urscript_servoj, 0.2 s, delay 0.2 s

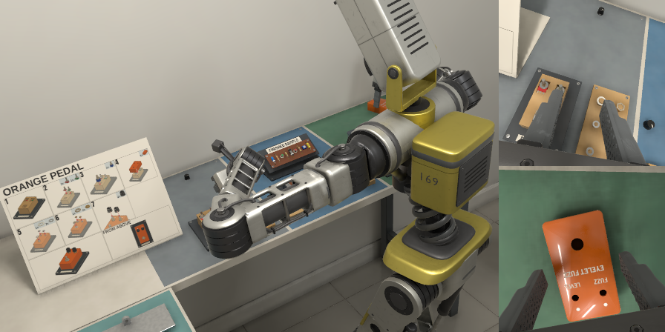R joints 54 47 -21 44 -132 88 -21, 527 -552 45, 17 0 -99, 0 -100 0, 75. L joints 83 84 -90 137 -136 55 60, 438 277 162, 73 -10 -68, -14 -99 0, 39. Torso joints 432. Base. Camera -595 957 982, 68 -51 -53, -66 -74 -14
servoj([0.9355, 0.8245, -0.3615, 0.7734, -2.3051, 1.5403, -0.3646]) # right
rq_move(81) # right
servoj([1.4409, 1.4736, -1.5760, 2.3997, -2.3724, 0.9633, 1.0442]) # left
rq_move(164) # left
set_torso([0.432])
set_base([0.000, 0.000, 0.0000])

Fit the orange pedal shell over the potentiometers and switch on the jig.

servoj([0.9142, 0.8092, -0.3676, 0.7372, -2.3036, 1.4890, -0.3689]) # right
rq_move(88) # right
set_base([0.000, 0.000, 0.0003])
